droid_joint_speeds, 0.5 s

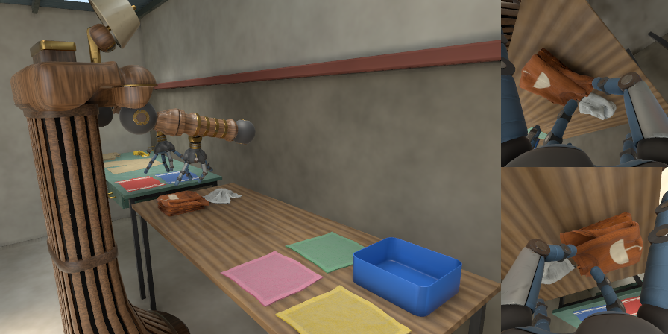R joints 12 78 -94 106 76 -81 -12, 526 170 193, 0 15 -99, -30 94 14, 44, tips 0 -32 178, 143 0 160, 0 31 177, -141 0 162. L joints 84 102 -115 112 109 -55 -81, 527 483 198, 4 -28 -96, 12 95 -27, 46, tips 0 32 179, 146 0 157, 0 -33 179, -144 0 159. Torso joints 381. Base. Camera -379 -1419 649, 62 75 -22, 77 -64 -4

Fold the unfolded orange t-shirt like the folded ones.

[0.09, -0.12, 0.02, -0.03, -0.08, 0.10, 0.30, 0.86, 0.000, 0.007, -0.001, 0.001, 0.000, -0.002, 0.000, -0.006, 0.000, 0.000, 0.000, 0.000, -0.29, -0.03, -0.09, -0.04, -0.06, 0.04, 0.37, 0.85, 0.000, -0.007, -0.002, -0.002, 0.000, 0.000, 0.000, 0.008, -0.002, 0.000, 0.000, 0.000, -0.001, 0.000, 0.000, 0.000]
